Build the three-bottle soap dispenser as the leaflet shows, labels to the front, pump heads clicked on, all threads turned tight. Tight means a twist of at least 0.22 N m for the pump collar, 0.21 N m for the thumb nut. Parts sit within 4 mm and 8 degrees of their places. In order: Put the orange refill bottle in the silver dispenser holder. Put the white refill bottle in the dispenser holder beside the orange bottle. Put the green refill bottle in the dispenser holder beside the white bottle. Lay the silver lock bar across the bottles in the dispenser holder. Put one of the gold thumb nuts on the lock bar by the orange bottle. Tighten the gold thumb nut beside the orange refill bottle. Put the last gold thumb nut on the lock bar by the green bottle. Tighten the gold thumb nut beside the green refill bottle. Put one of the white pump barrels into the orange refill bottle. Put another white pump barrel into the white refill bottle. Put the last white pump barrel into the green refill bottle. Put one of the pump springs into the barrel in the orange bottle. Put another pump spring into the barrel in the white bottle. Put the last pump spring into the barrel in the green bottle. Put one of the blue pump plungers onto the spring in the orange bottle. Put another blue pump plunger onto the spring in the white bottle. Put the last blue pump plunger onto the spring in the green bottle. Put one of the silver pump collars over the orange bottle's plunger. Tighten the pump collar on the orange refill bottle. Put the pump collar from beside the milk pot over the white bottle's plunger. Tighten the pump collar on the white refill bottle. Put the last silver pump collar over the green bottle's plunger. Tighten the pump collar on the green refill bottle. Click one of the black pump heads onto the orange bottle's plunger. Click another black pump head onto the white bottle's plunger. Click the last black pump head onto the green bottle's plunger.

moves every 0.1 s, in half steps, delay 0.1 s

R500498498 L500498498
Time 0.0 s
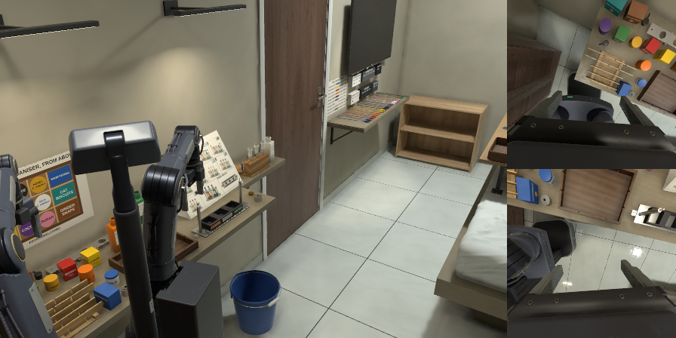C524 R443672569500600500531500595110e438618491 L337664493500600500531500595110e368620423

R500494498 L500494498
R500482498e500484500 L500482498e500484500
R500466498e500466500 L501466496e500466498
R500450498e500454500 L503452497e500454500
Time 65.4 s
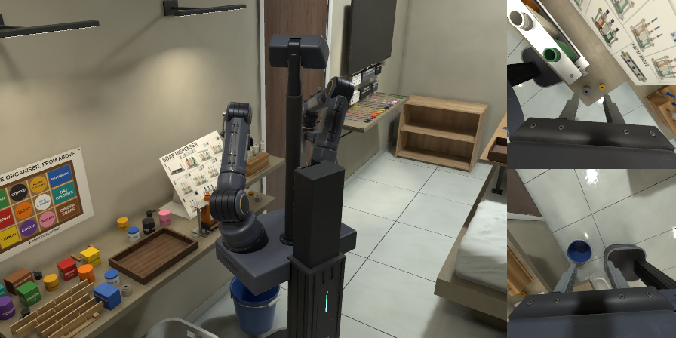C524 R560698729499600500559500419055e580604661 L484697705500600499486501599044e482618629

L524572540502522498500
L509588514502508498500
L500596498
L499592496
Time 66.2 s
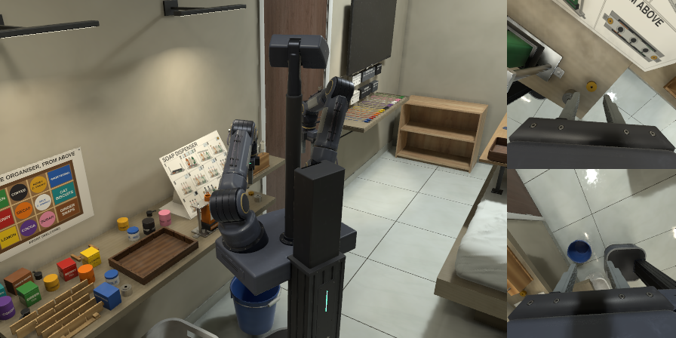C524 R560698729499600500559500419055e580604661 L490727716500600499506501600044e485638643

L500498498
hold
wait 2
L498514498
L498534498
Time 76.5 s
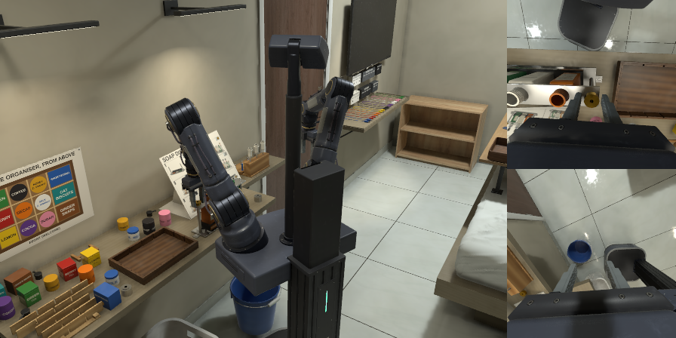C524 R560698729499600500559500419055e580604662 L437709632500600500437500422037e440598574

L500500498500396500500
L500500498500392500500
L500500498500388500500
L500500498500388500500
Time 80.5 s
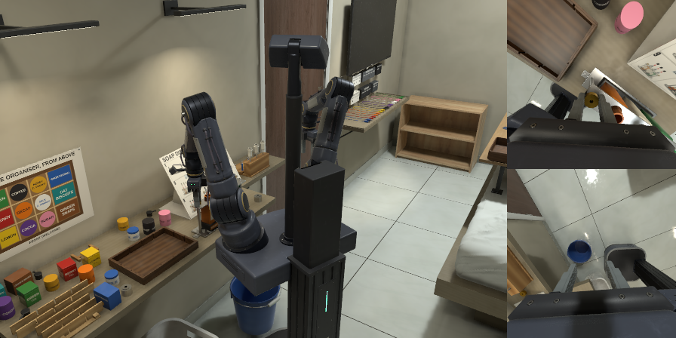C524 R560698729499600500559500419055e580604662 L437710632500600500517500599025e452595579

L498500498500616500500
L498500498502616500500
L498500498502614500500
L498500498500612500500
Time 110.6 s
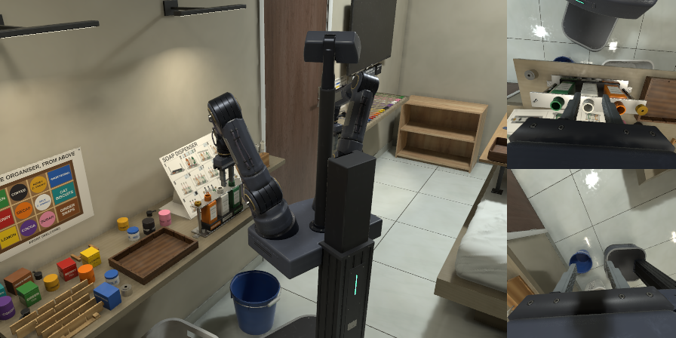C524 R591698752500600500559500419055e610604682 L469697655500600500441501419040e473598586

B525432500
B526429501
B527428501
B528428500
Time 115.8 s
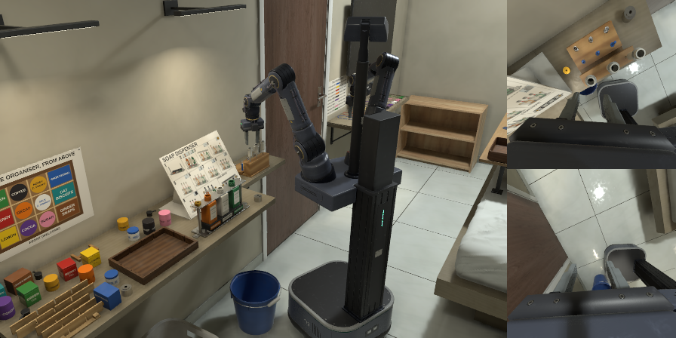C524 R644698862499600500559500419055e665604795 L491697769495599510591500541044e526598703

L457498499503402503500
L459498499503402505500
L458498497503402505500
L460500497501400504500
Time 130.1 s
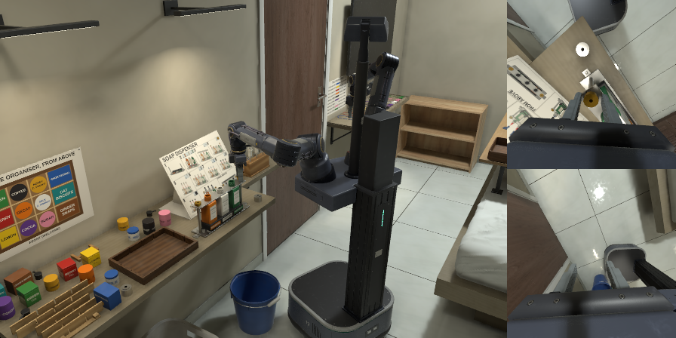C524 R644698862499600500559500419055e665604795 L478709688500600500521500402037e526653627

L502500498500456500500
L502498498500416500500e511468506
L502498498500394500500
L502498500500390500500e510460512
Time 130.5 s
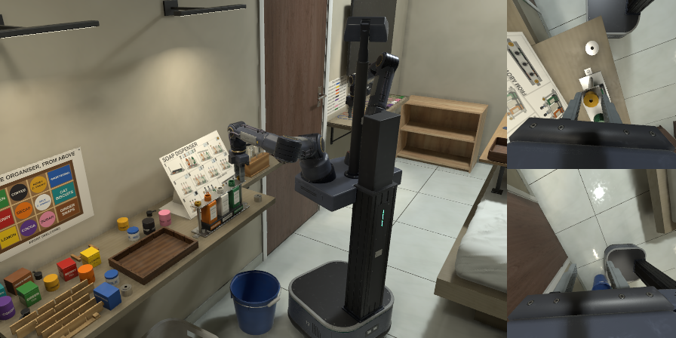C524 R644698862500600500559500419055e665604795 L478709688500600500556500417037e527650628

L500500500500388502500
L500500500500390502500e511458515
L502498498500388500500
L502498498500388500500e512456521
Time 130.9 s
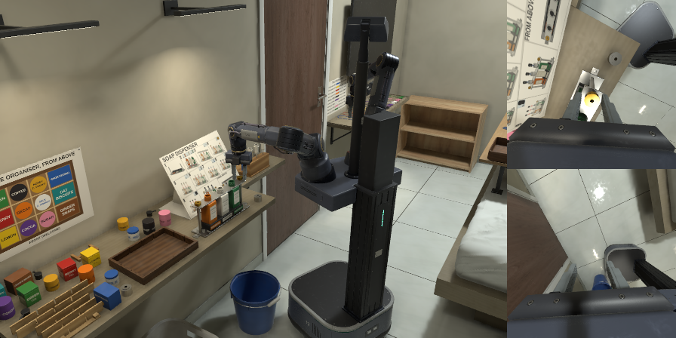C524 R644698862500600500559500419055e665604795 L478710688500600500598500481037e530641631

L500498498500388500500
L500500500500388500500
L502498500500390500500e510452529
L502498500500390502500
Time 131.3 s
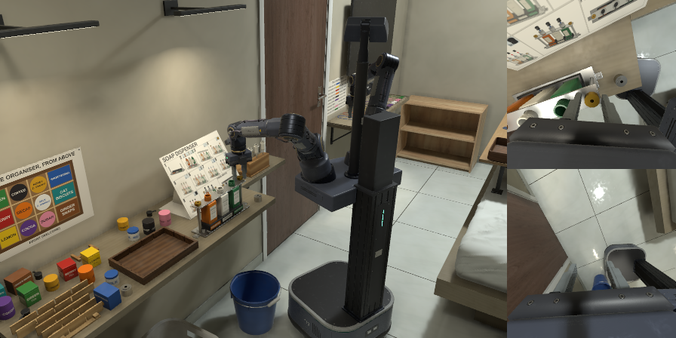C524 R644698862500600500559500419055e665604795 L478710688501600499582500557037e532631636

L502500498500390502500
L500500498500390500500e510450539
L500498498500388500500
L500498500502390502500e509454545
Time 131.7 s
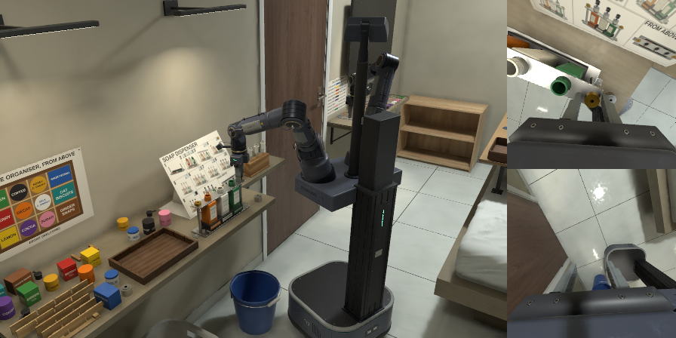C524 R644698862499600500559500419055e665604795 L478710688501600499518501598037e534620644

L502500500500390502500
L502500500500388500500
L500498498500390500500e506458559
L500498498500390502500
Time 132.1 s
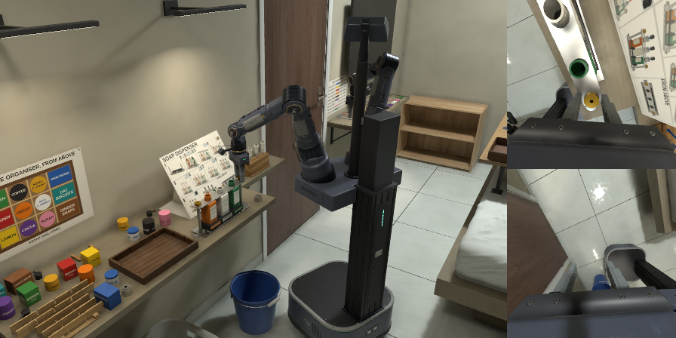C524 R644698862500600500559500419055e665604795 L478710689501600499443501582037e535610655

L502500498500390502500
L502500498500388500500e501464570
L500498498502388500500
L500498500502398502500
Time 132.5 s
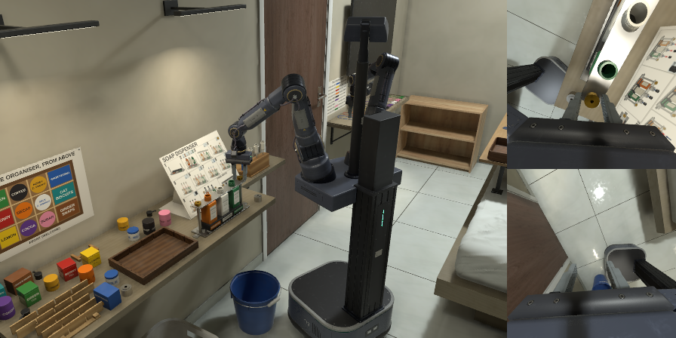C524 R644698862500600500559500419055e665604795 L478710688501600499402501518037e536602669

L500500498500432502500
hold
hold
L500498498500500500463
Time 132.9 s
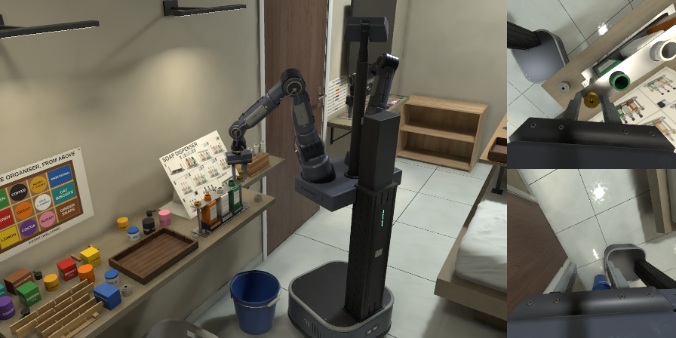C524 R644698862500600500559500419055e665604795 L478710688500600499402500478037e536599678

hold
hold
hold
hold
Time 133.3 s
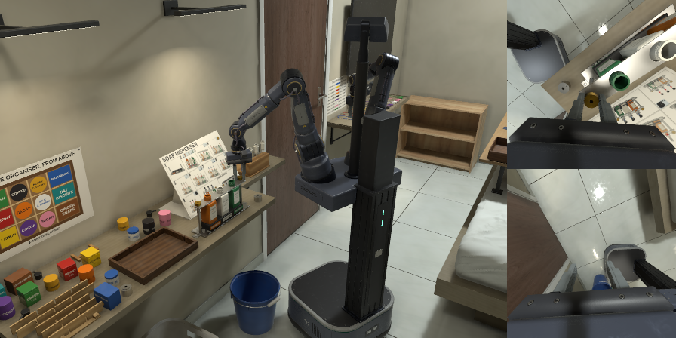C524 R644698862499600500559500419055e665604795 L478709688500600499402500478025e536599678

hold
L500500500500508500500e499502487
L500500500500544500500
L500500500502584500500
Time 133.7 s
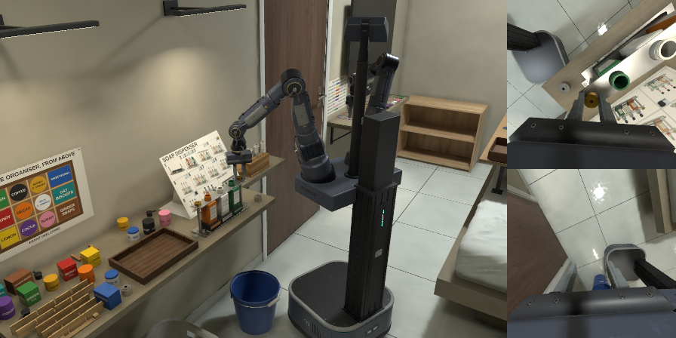C524 R644698862499600500559500419055e665604795 L478709688500600499402500483025e535599678

L500500498502608498500
L502500498500614498500e501536422
L502500498500610498500
L502500498500612498500e496546423
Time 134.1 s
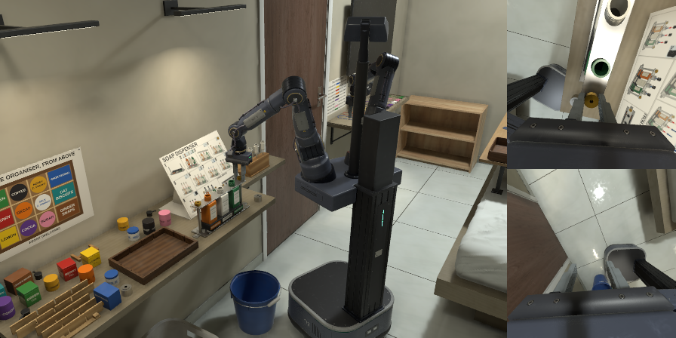C524 R644698862499600500559500419055e665604795 L478709688500600499415500553025e536604665

L502500498500612498500
L502500498500612498500
L502500498500610498500e492552441
L502500498500612498500
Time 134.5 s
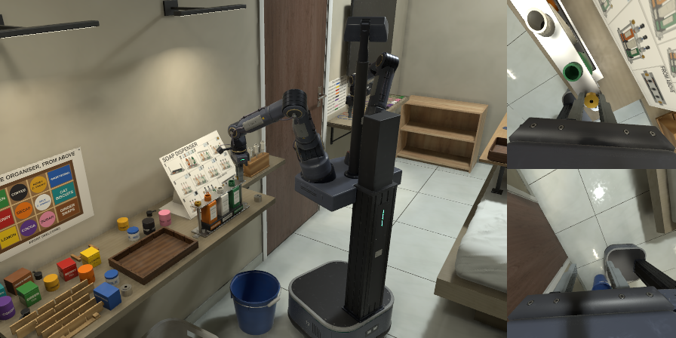C524 R644698862499600500559500419055e665604795 L478710689499600500478500598025e535613651

L502500498500610498500e488554450
L502500498498608498500
L502500498498610498500e486554460
L502500498498610498500
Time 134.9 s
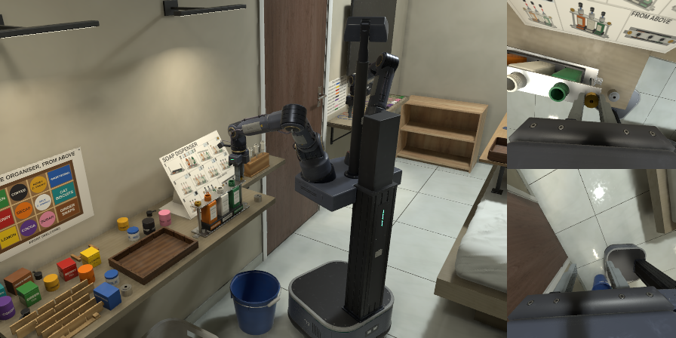C524 R644698862499600500559500419055e665604795 L478710689500600500553500585025e534623641

L503500497500612498500
L501500496500612498500e486552470
L501500496498610498500
L501500496500612498500e485552476
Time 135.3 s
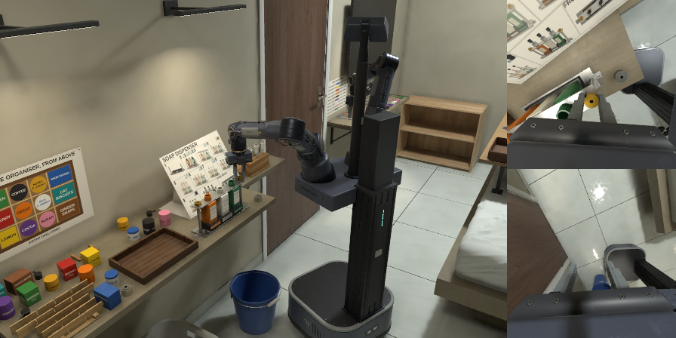C524 R644698862499600500559500419055e665604795 L478710689500600500597500522025e531634634

L501500496500612498500
L501500496500612500500e487548483
L501500496500610500500
L501500496498612500500e486546487
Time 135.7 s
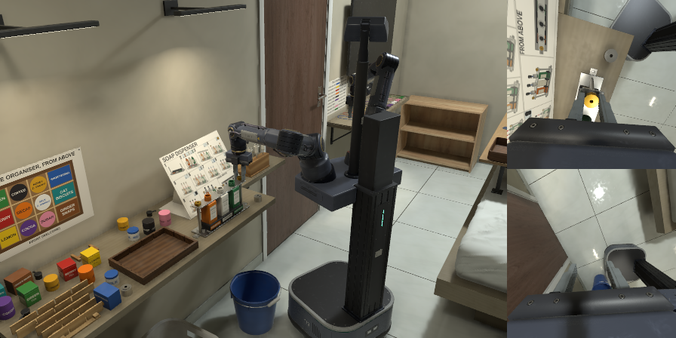C524 R644698862499600500559500419055e665604795 L478710689500600500585500447025e529644629

L501500496498612500500
L498500498500612500500e488542491
L498500498500610500500
L498500498498612500500e487538493
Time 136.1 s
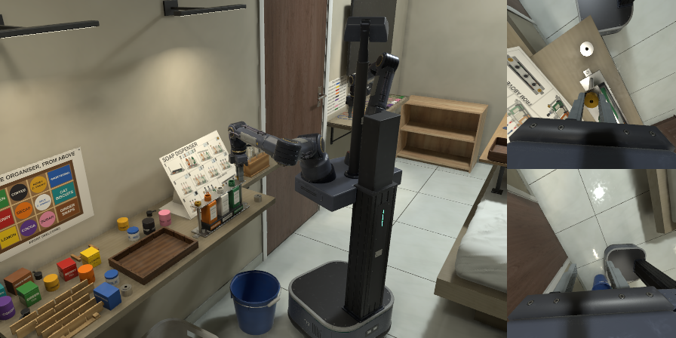C524 R644698862499600500559500419055e665604795 L478710689500600500522500402025e527653627

L498500498498610500500
L498500498498604500500e486536497
L498500498498566500500
hold
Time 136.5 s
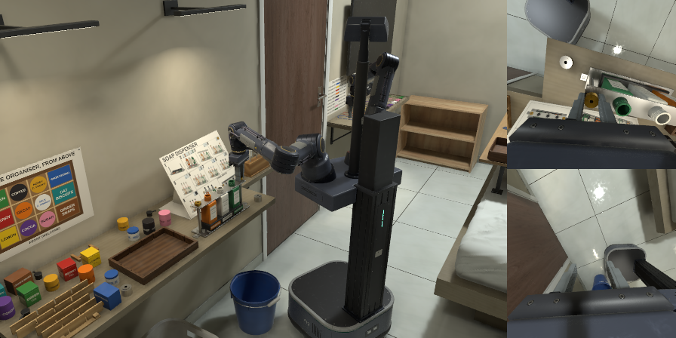C524 R644698862499600500559500419055e665604795 L478710688500600500451500413025e524660626

L500500498500504500500
hold
hold
L500500498500500500512
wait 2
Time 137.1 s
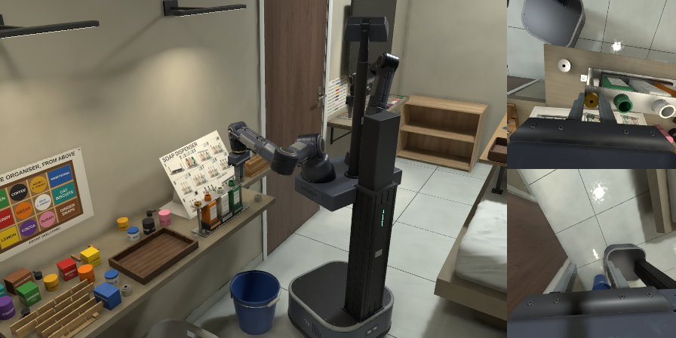C524 R644698862499600500559500419055e665604795 L478710688500600500446500416025e524662626

hold
L500498500
L500498500
L500498500500492500500
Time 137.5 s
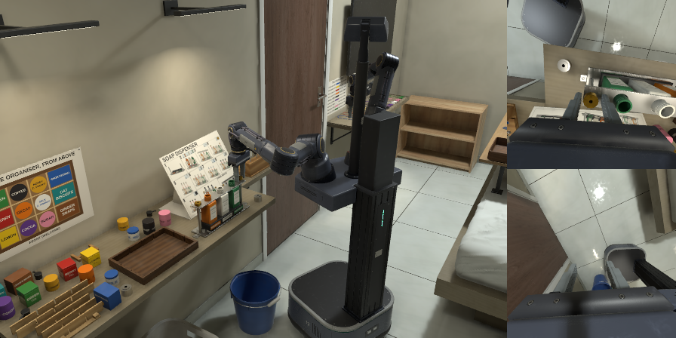C524 R644698862500600500559500419055e665604795 L478710688500600500446500416037e524662626

L500500498500456500500
L502498498500416500500e507474504
L502498498500394500500
L502498500500390500500e509464506
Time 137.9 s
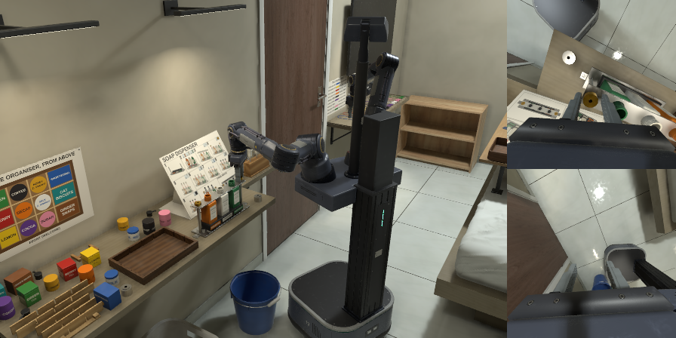C524 R644698862500600500559500419055e665604795 L478710688500600500482500402037e525659626

L500500500500388502500
L502500500500390502500e510462508
L502500498500388500500
L502498498500388500500e512460511
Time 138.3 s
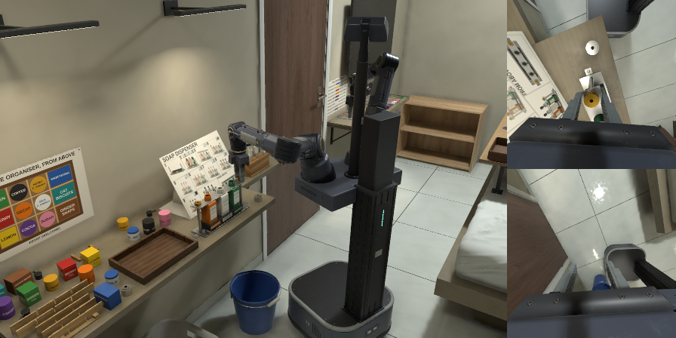C524 R644698862500600500559500419055e665604795 L478710688500600499557500418037e527651628

L500498500500390500500
L502498500500390500500e511458515
L500498498500388502500
L502500498500388502500e512456519
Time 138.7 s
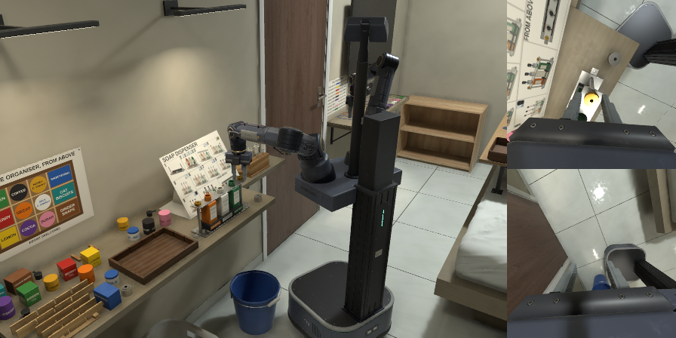C524 R644698862500600500559500419055e665604795 L478710688500600500598499482037e529642630

L500500500500388500500
L502500500502390500500e509456524
L500498498500388500500
L502498498500390500500e512452531
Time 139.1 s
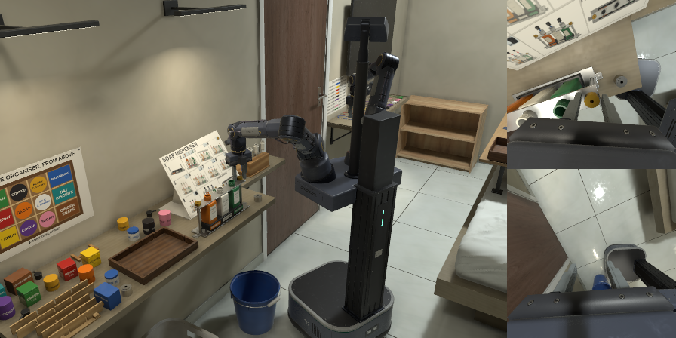C524 R644698862499600500559500419055e665604795 L478710688500600500582500558037e531632635

L500498500500390502500
L500500500500388502500e510452537
L502500498500388500500
L502498498502388500500
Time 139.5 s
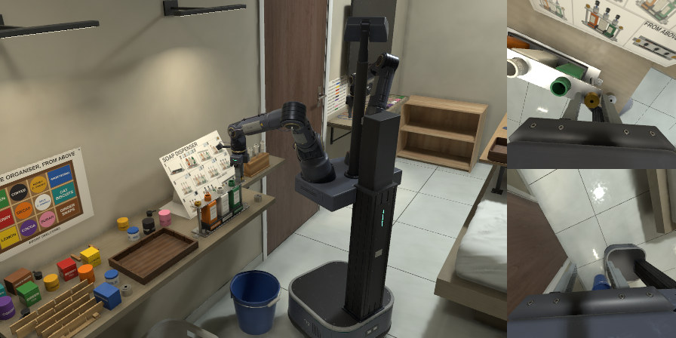C524 R644698862500600500559500419055e665604795 L478710688500600499517501598037e534622642

L500498498500390502500e509450551
L500498500500390502500
L502500500500388500500
L502500500500390500500e503458562
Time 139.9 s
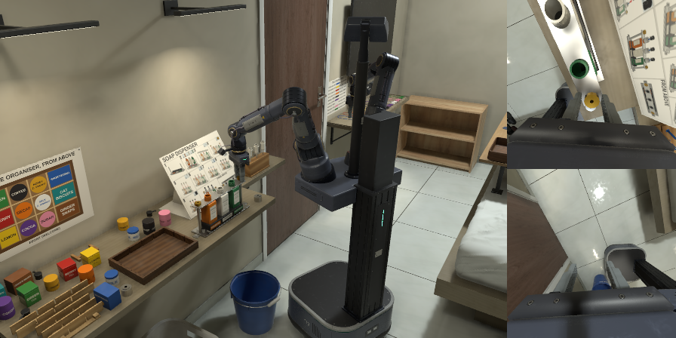C524 R644698862500600500559500419055e665604795 L478710688500600499442501582037e535611653

L500500498500390500500
L500498498500390502500
L500498498500390502500e501466570
L502500500500398502500
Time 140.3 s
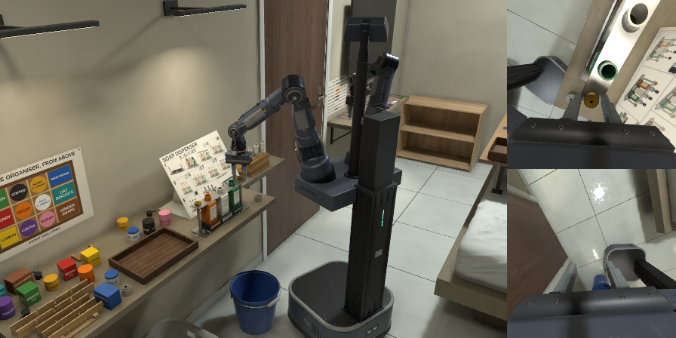C524 R644698862500600500559500419055e665604795 L478710688500600499402501517037e536603668

L500500498502432500500
hold
hold
L500500498500500500463
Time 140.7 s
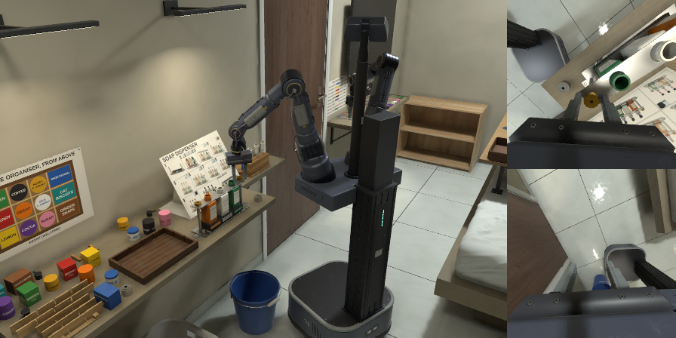C524 R644698862500600500559500419055e665604795 L478710688500600500403500478037e535599676

hold
hold
hold
L502498498
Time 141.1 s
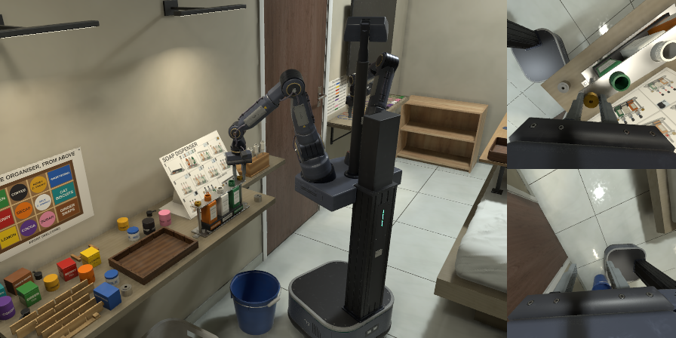C524 R644698862499600500559500419055e665604795 L478710688501600500403501478026e535599677

hold
L500498498500508500500
L500498498500544500500e503512468
L500498498500584500500
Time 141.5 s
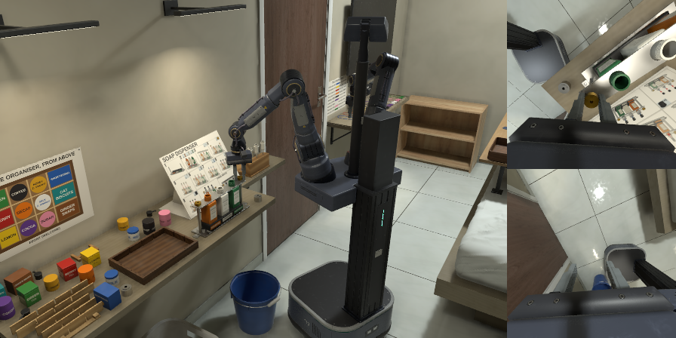C524 R644698862500600500559500419055e665604795 L478710688501600500402501482025e535599676

L500498498500606500500e504532425
L500498498500614500500
L500498498500612500500
L502498498500612498500e497544428
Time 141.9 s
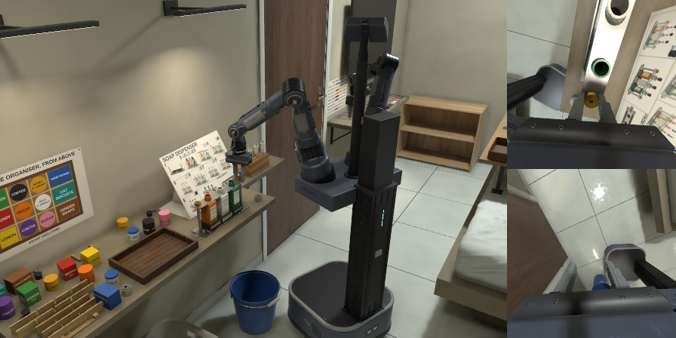C524 R644698862500600500559500419055e665604795 L478710688500600499416501554025e536605663

L502498498500610498500
L502498498500612498500
L502498498500612498500e492552443
L502498498500610498500
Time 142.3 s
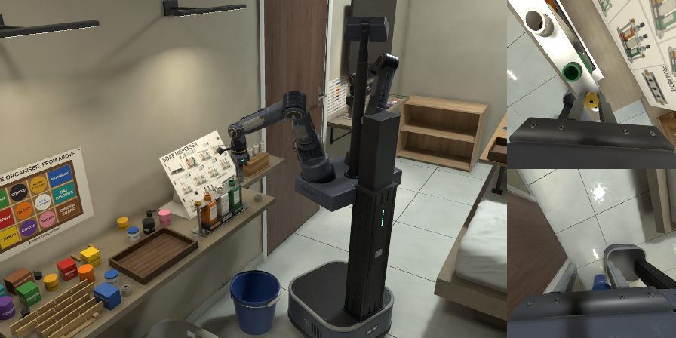C524 R644698862499600500559500419055e665604795 L478710689500600499478501598025e535614650

L502498498500612498500e489556448
L502498498500612498500
L502498498500610498500e488554461
L502498498500610498500
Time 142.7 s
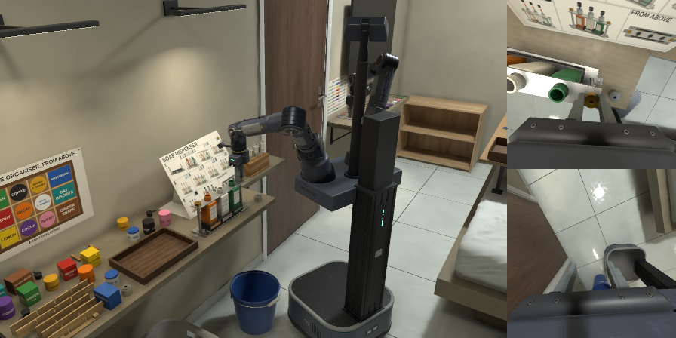C524 R644698862499600500559500419055e665604795 L478710689499600500554501584025e533625640

L500498498498612498500e486552470
L500498498498612498500
L501498496500610498500e487550477
L501498496500610498500
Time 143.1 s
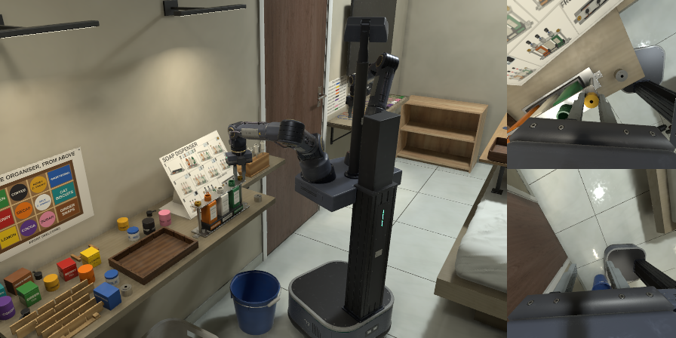C524 R644698862499600500559500419055e665604795 L478710689500600499598500521025e531636633

L501498496500612498500e486548481
L500498498500612498500
L500498498500612498500e487546485
L500498498500612500500
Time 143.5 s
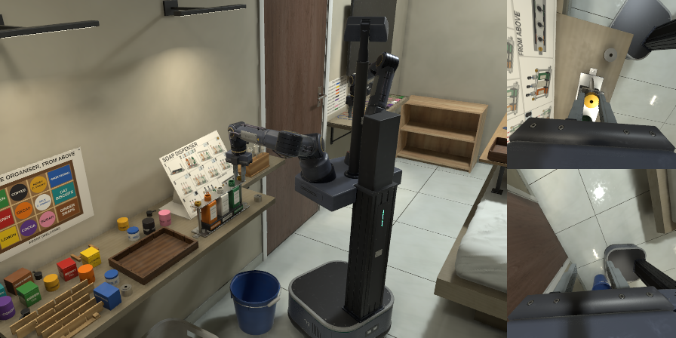C524 R644698862499600500559500419055e665604795 L478710689500600500584500446025e528645629

L500498498500614500500e488544491
L500498498500612498500
L500498498500612498500e487540493
L500498498500612500500
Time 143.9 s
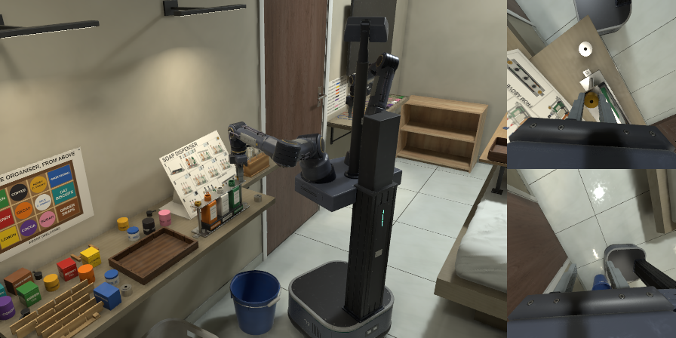C524 R644698862499600500559500419055e665604795 L478710689500600500520500402025e526654627

L500498498500612500500e488534497
L500498498500606500500
L500498498500566500500
L500498498500528500500
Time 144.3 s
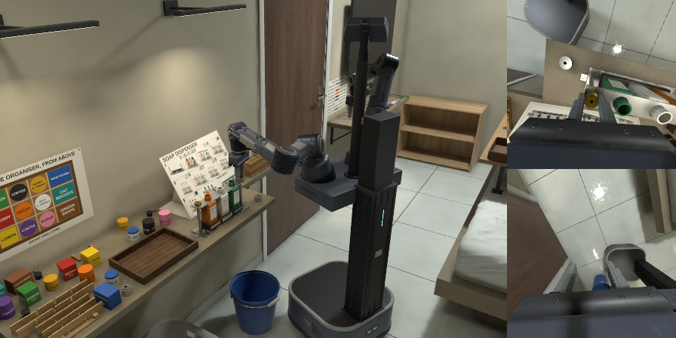C524 R644698862499600500559500419055e665604795 L478710689500600500448500414025e524661626

Le496508501
hold
hold
L500498498500500500512
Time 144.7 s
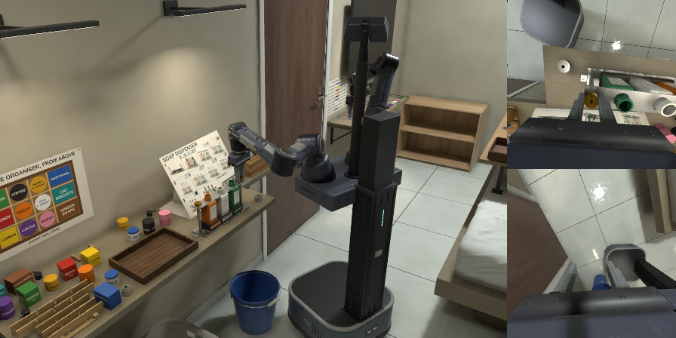C524 R644698862499600500559500419055e665604795 L478710689500600500443500418025e524663626

hold
hold
hold
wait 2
L502498500500492500500
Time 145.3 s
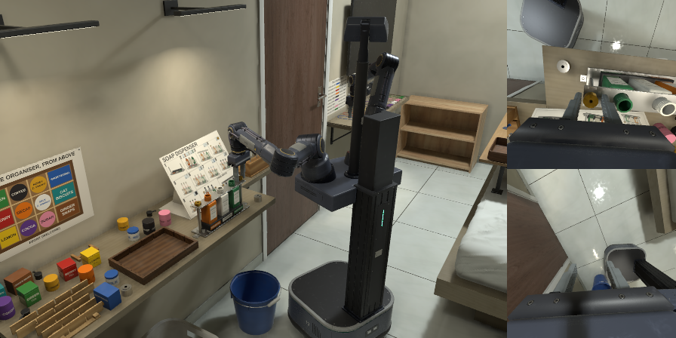C524 R644698862500600500559500419055e665604795 L478710688500600500443500418037e524663626

L502498500500456500500
L500500500500416500500e507470504
L500500498500392500500
L502498498500388500500e509468504
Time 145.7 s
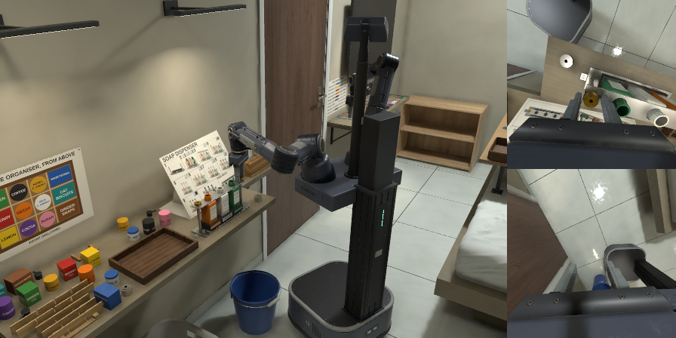C524 R644698862500600500559500419055e665604795 L478710688500600500469500405037e524659626

L502498498500390502500
L502500500500390502500
L500500500500388500500e510460508
L500498500500390500500
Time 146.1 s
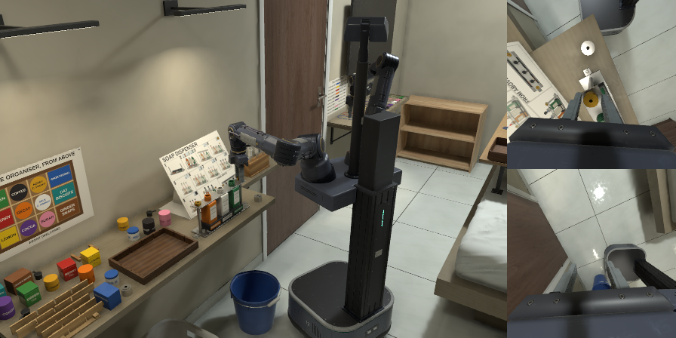C524 R644698862499600500559500419055e665604795 L478710688500600499546499411037e527651627

L500498500500388500500e510462510
L502498498500388500500
L502498498500390500500e513458515
L500498498500388502500
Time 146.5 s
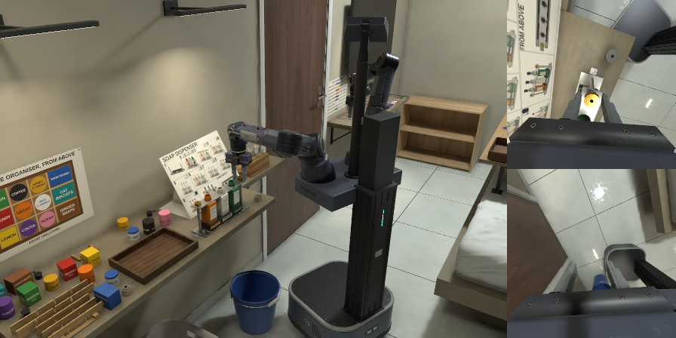C524 R644698862500600500559500419055e665604795 L478710688501600500595499469037e529643630

L500500500500388502500e510456521
L502500500500390500500
L502500498500392500500e511454525
L500498498500390502500
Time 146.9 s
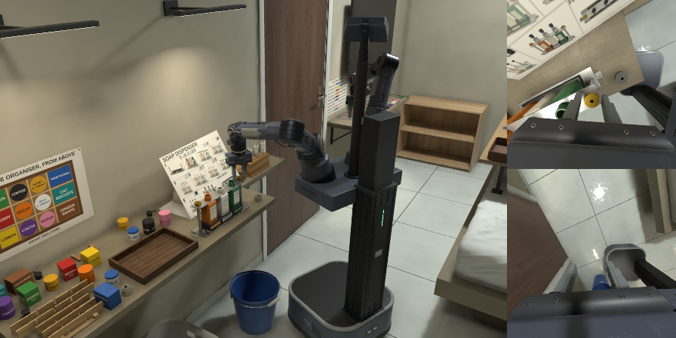C524 R644698862499600500559500419055e665604795 L478710688500600499588500547037e531634634

L502498500500390502500e512452531
L502498500500388500500
L502500498502388500500
L500498498500390500500e511450543
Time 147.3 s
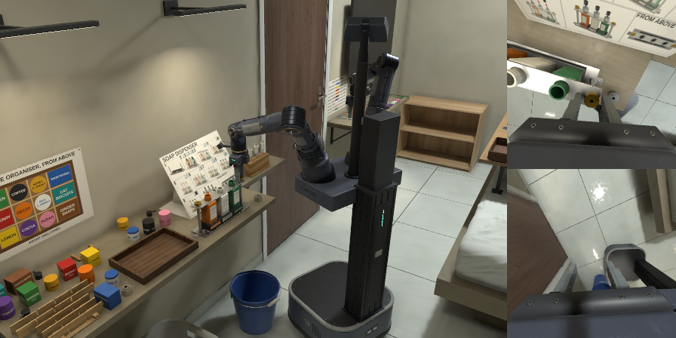C524 R644698862500600500559500419055e665604795 L478710689500600499530501595037e533623641

L500498498500388500500
L500498500500388502500e507452553
L500500500500388502500
L502500500500390502500
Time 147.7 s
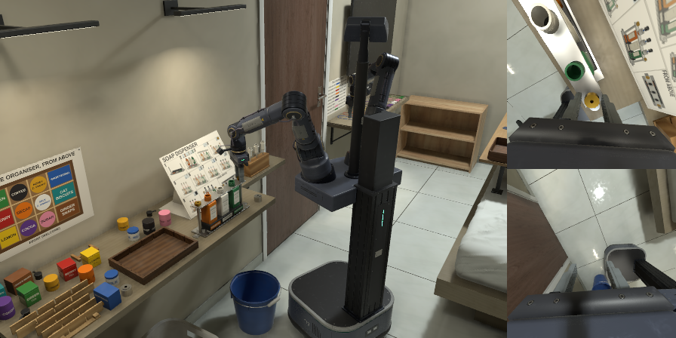C524 R644698862500600500559500419055e665604795 L478710688500600499454501589037e535613651

L500500498500388500500e504458564
L502498498500390500500
L500498498502390502500e502466566
L500498498500398502500
